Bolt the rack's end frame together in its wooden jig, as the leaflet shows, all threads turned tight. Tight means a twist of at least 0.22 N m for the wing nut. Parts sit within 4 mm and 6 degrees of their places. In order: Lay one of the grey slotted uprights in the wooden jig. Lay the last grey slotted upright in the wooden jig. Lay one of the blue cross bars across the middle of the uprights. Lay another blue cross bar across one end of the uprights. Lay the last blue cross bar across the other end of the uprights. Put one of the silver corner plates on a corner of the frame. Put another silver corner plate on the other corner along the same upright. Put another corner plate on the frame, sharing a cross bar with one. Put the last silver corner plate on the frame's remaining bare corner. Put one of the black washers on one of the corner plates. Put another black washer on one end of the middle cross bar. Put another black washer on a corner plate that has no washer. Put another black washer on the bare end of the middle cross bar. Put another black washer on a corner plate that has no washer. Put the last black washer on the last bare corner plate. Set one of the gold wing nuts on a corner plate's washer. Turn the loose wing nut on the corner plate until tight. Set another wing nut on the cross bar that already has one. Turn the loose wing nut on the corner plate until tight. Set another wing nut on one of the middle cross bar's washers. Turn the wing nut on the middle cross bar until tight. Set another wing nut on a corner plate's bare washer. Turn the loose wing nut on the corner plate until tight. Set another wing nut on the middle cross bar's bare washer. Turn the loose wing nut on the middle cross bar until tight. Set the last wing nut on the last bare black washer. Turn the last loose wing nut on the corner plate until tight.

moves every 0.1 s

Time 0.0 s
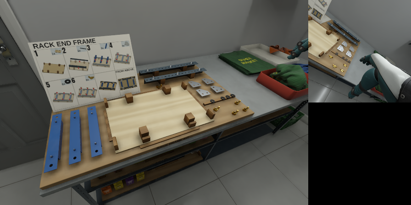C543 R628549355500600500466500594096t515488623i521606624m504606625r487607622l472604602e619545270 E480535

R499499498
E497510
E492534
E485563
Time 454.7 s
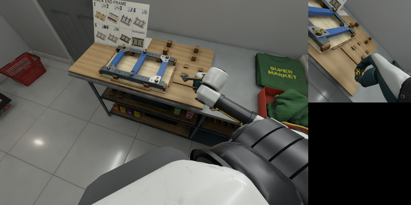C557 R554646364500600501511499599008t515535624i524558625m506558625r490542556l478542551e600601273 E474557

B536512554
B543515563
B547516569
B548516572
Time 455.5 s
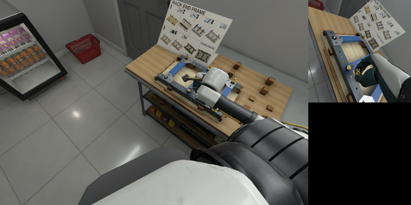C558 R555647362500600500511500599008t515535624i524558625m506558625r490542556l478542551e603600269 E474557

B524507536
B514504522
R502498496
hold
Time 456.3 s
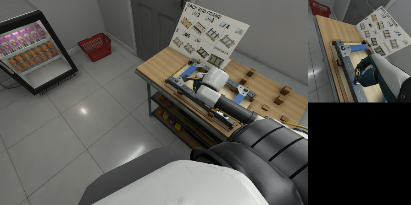C558 R554647363500600500511500599008t515535624i524558625m506558625r490543556l478542551e600600274 E474557

hold
hold
hold
R493497507500504500500
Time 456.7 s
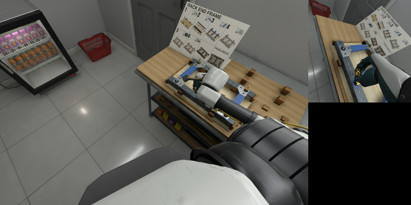C558 R554647363500600500511500599008t515535625i524558625m506558625r490543556l478542551e601600274 E474557

R485497516500508500500
R475497525500512500500
R470498530500514499500
R467499533500516499500
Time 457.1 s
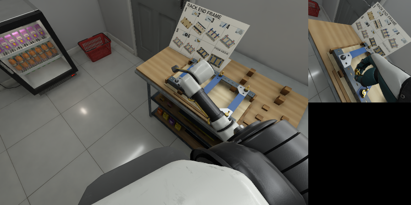C558 R545646373500600500528500596008t515535625i524558625m506558625r490543556l478542551e575620278 E474557

R465500537500518499500
R464501538500519500500
R470506530500515500500
R482511517500509499500
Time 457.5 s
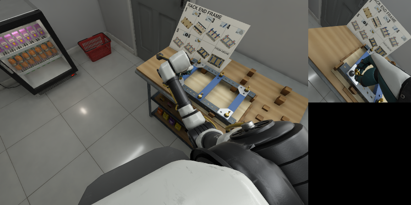C558 R534648386499600499548501588008t515535625i524558625m506558625r490543556l478542551e545625290 E474557

R493509506
R498503501
hold
hold
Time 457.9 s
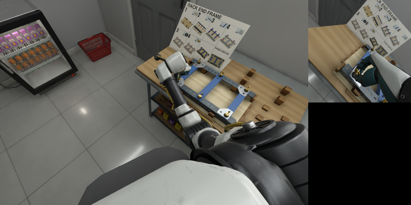C558 R533650387500600499550500587008t515535625i524558625m506558625r490543556l478542551e540625291 E474557

hold
hold
R500498499
Rt501515495
R501497498
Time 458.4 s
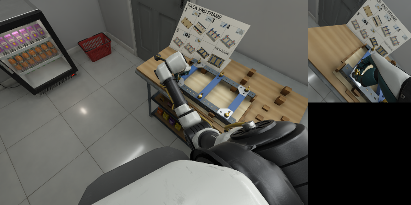C558 R533650387500600500550500587008t515535625i524558625m506558625r490543556l478542551e541625291 E474557

hold
hold
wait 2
R499500499
R499502499
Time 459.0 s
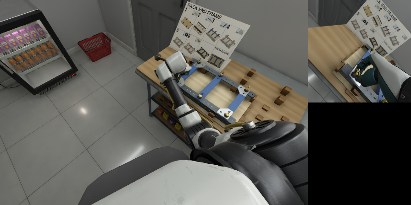C558 R533650387500600500550500587008t514535624i524557625m506558625r490543556l478542551e541625291 E474557

R500502499
R501501499
R501500499
R500500499
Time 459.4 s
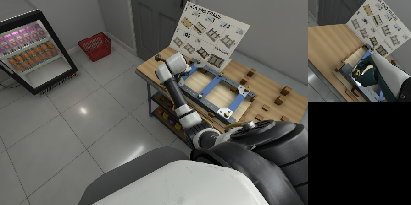C558 R533651387500600499550500587008t514535624i524557625m506558625r490543556l478542551e541625290 E474557

R500500499
R499501499
R499502499
R499503499
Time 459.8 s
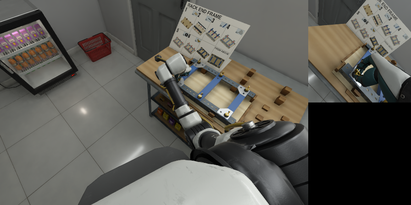C558 R533652387500600500550500587008t514535624i524557625m506558625r490543556l478542551e541625291 E474557

hold
R499499500500500500500
R499498499
R499499499
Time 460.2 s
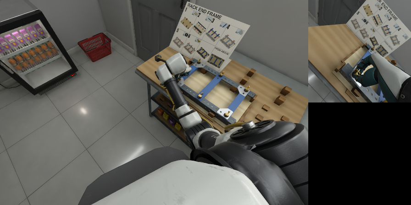C558 R533652387500600500550500587008t514535624i524557625m506558625r490543556l478542551e541625291 E474557

hold
hold
hold
R499497499
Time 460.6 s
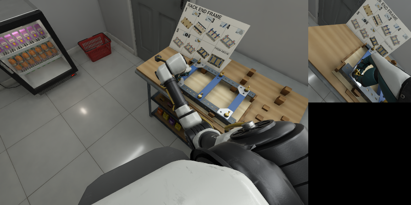C558 R533652387500600500550500587008t514535624i524557625m506558625r490543556l478542551e541625290 E474557

R499496499
R499494499
R499494499t503515495
R500495499
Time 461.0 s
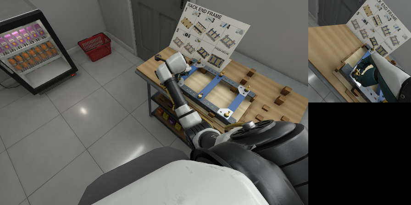C558 R533651387500600500550500587008t514535624i524557625m506558625r490543556l478542551e541625290 E474557

hold
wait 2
R499499499
R498500498
R497502498
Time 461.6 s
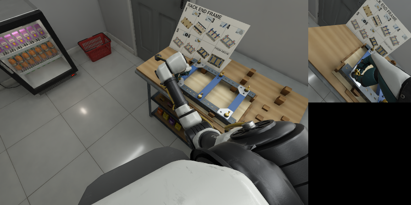C558 R533651387500600500550500587008t515535624i524557625m506558625r490543556l478542551e541625290 E474557

hold
R500501499
R501500499
R501501499
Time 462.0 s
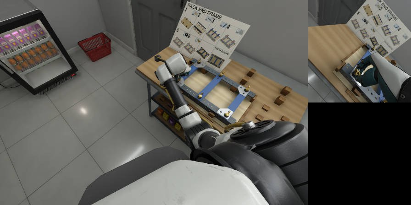C558 R533652387500600500550500587008t515535624i524557625m506558625r490543556l478542551e541625290 E474557

hold
R499502499
R499503499
R499503499
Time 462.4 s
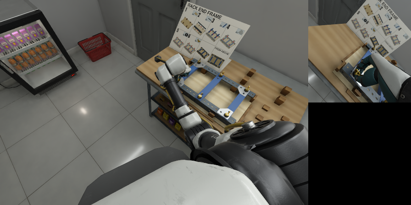C558 R533653387500600500550500587008t515535624i524558625m506558625r490543556l478542551e541625290 E474557

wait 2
Rt501507498i499496499m500497499
Rt500499500i500499500m500499500
Rt500498500i500502500m500502500
Rt500496500i500504500m500504500
Rt500490500i500511500m500511500r500499502l500499501
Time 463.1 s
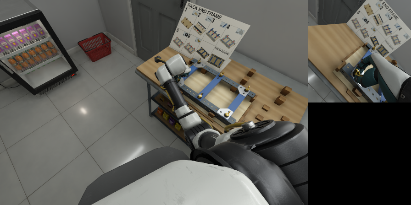C558 R533653387500600500550500587013t515532625i525560625m506560625r490543556l478542551e541625290 E474557

Rt500484500i500520500m500517500r500498504l500500503
Rt500488500i499514500m500513500r500499503l500499503
Ri499506500r500499506l501498505
Rl501498504
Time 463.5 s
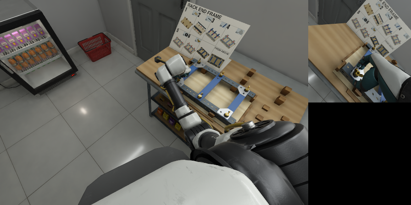C558 R533653387500600500550500587043t515518625i524577626m507576626r490541561l478540555e541625290 E474557

Rr500499505l500500503
Rr500500502l500500502
Rr500500502
hold
Rl501500501
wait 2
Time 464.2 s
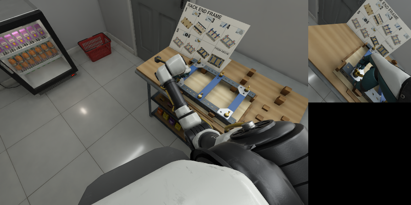C558 R533653387500600500550500587044t515517625i524576626m507576626r490540566l479539559e541625290 E474557

R498496506
R497494513
R497493516500499500500
R499495514500498500500
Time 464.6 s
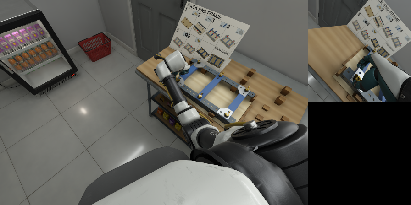C558 R532652391500600499549500587044t515517625i524576626m507576626r490540566l479539559e539624294 E474557

R500496513500497500500
R501497513501496500500
R504498511501495500500
R507498510501495500500
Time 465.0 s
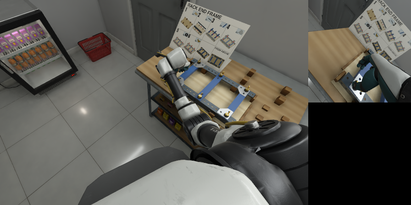C558 R533651397500600500544500590048t515513625i524576626m507576626r490540566l479539559e540621297 E474557

R510498507500494500500
R512498504500493500500t500506499
R513499499500492500500t499507499
R512499495500492500500t498507499
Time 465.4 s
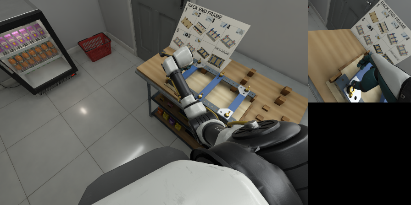C558 R537652398500600500535501594044t518517624i524576626m507576626r490540566l479539559e545621298 E474557

R510498490500491499500t496506499
R507498487500491499500
R502499485500491500500t494500500
R498500484500491500500t495497501
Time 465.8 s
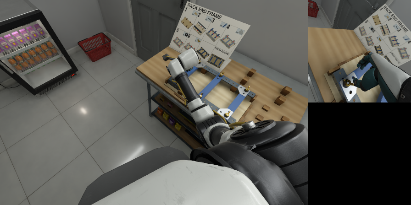C558 R539651394500600500524500597037t515524623i524576626m507576626r490540566l479539559e552622295 E474557

R493500484500491500500t496495501
R489499486500491500500t498493501
R485499490500491500500t500493501
R483499494500491500500t502493501
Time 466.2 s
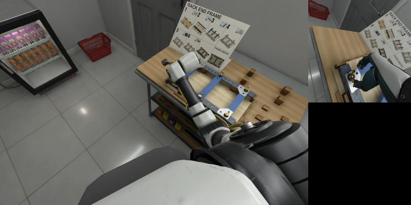C558 R535652390500600500512500599041t511520624i524576626m507576626r490540566l479539559e553623291 E474557

R482499499500491501500t503494500
R483498503500491500500t504495500
R485498507500491500500t505497500
R487498510501491500500t505499500
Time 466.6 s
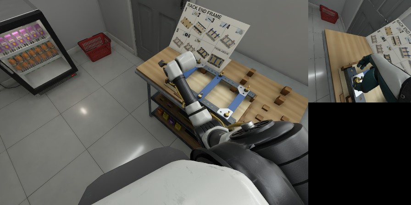C558 R529652392500600500500500600048t512513624i524576626m507576626r490540566l479539559e550623292 E474557

R492498512501491501500t506501500
R496498513500492501500t505503500
R501498513500492500500t504505500
R504498512500492500500t503507500
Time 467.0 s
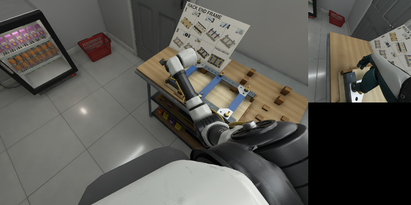C558 R528652397500600499488500599050t517511624i524576626m507576626r490540566l479539559e550621296 E474557

R508498509501491500500t502508500
R511498505501491500500t500509500
R512499500500491499500t497509500
R513499497500491499500t495507499
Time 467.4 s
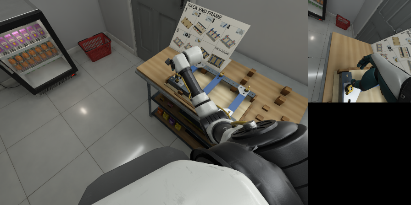C558 R532652398500600500476500597041t521520625i524576626m507576626r490540566l479539559e555619298 E474557

R512499492500491500500t493504499
R509499488500491500500t493501499
R505499484500491500500t493497500
R501499483500491500500t495495501
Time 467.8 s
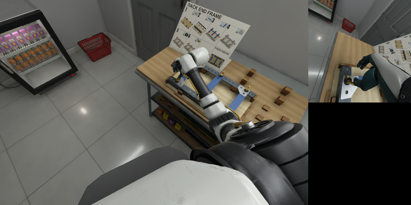C558 R534651395500600500466500594036t515525623i524576626m507576626r490540566l479539559e562618296 E474557

R497500482500491500500t496493501
R493500483500491499500t498492501
R488500486500491500500t500491501
R484499490500491500500t502492501
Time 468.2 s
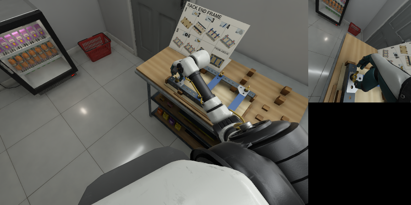C558 R531652389500600501453500588043t510518624i524576626m507576626r490540566l479539559e565618293 E474557

R483498494499491500500t504494501
R483498499499491500500t505496500
R485498504500492500500t506499500
R486499507500492500500t506502500
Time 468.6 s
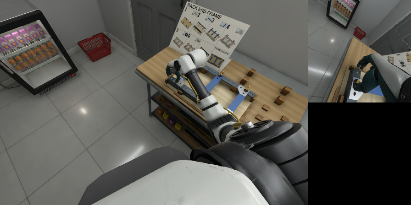C558 R526652390500600500443500582050t512511624i524576626m507576626r490540566l479539559e561619295 E474557

R490498509500492500500t506504500
R493498511500491500500t506506500
R498498512501491500500t504508500
R502498512501491500500t502509499
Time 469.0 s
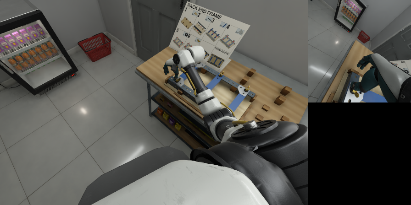C558 R524652394500600500434500575049t519512625i524576626m507576626r490540566l479539559e558617300 E474557

R507498510500491500500t499510499
R510498507500491500500t497509499
R513498503500491500500t495507499
R514499498501491500500t493503500
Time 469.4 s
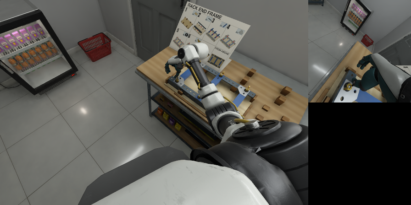C558 R527652396500600500425500566038t520523623i524576626m507576626r490540566l479539559e560613304 E474557

R514499493501491500500t493500500
R512499489500491500500t493497501
R509499485500491500500t494494501
R506499483500491500500t496492501
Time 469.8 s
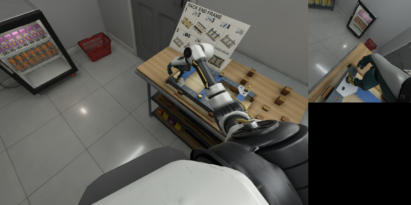C558 R530652392499600500418499557036t512525624i524576626m507576626r490540566l479539559e566612303 E474557

R501500482500491499500t498491501
R497499482499491499500t501490501
R491499484500492500500t503492501
R488498487500492500500t504494500
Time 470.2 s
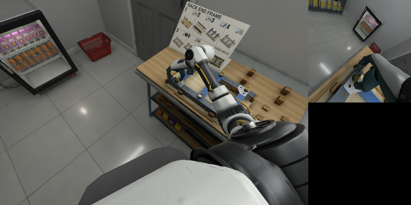C558 R529652387500600500411500546046t510515624i524576626m507576626r490540566l479539559e569612300 E474557

R485498491500492500500t506497500
R485498495500491500500t506499500
R485499500500491500500t506502500
R486499504500492500500t506504500
